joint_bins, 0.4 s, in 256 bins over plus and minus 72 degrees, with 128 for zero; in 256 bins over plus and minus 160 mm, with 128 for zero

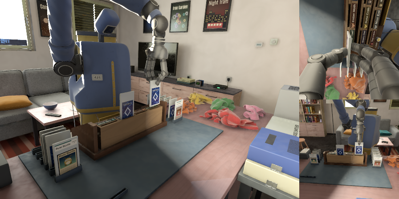R joints 147 2 -116 109 -47 49 -3, 550 175 277, -4 -1 -100, -91 -41 4, 1, tips 0 -13 176, 15 11 178, -15 11 178. Torso joints 469. Base. Camera 1341 -219 436, -87 40 -28, 41 91 4

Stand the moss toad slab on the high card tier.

127 127 128 128 128 128 128 0 128 128 128 128 128 128 128 128 128 128 128 128 128
